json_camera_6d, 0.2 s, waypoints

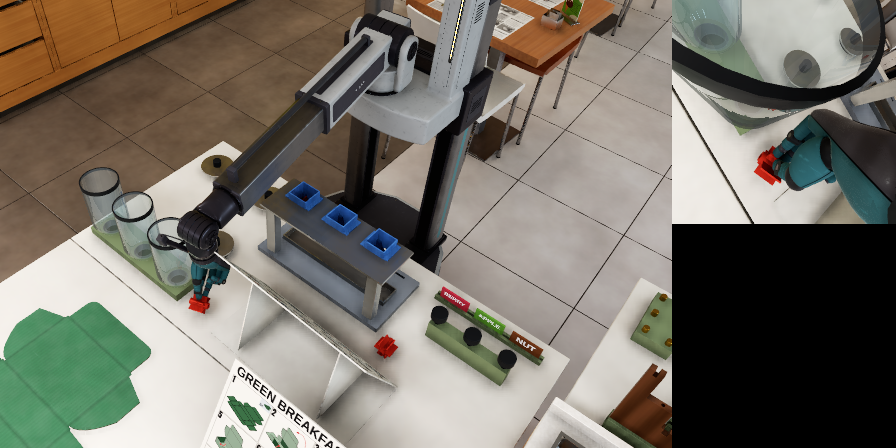R -327 167 1505, -21 93 30, 24 -25 94, 0, tips 15 40 121, 24 53 121, 6 53 123, -8 29 69, -16 30 60. Base. Camera 2067, 6 -68 -73
{"arm": {"position": [-0.327, 0.167, 1.505], "rotation": [-0.949, -0.267, 0.166, 0.235, -0.251, 0.939], "gripper": 0.000, "thumb": [0.015, 0.040, 0.121], "index": [0.024, 0.053, 0.121], "middle": [0.006, 0.053, 0.123], "ring": [-0.008, 0.029, 0.069], "little": [-0.016, 0.030, 0.060]}, "base": [0.000, 0.000, 0.000]}

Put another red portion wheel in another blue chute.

{"arm": {"position": [-0.319, 0.135, 1.481], "rotation": [-0.953, -0.256, 0.160, 0.226, -0.254, 0.940], "gripper": 0.000, "thumb": [0.017, 0.054, 0.115], "index": [0.022, 0.047, 0.118], "middle": [0.005, 0.045, 0.119], "ring": [-0.008, 0.028, 0.066], "little": [-0.016, 0.030, 0.058]}, "base": [0.000, 0.000, 0.000]}
